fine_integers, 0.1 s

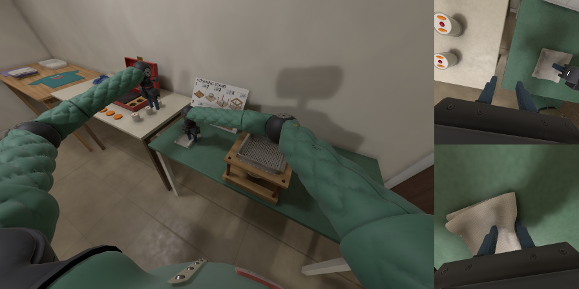R 818 283 14, 2 2 -100, -43 -90 -3, 38. L 875 517 206, 0 0 -100, -36 -93 0, 41. Base. Camera 146 19 682, 69 10 -71, 15 -99 0
81779,28268,1384,-30416,6822,-197,3839,87486,51726,20583,-30872,5786,74,4050,0,0,0

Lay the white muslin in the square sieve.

82073,29150,1207,-30434,6833,-197,2801,87510,51766,20546,-30876,5785,70,4050,0,-5,1
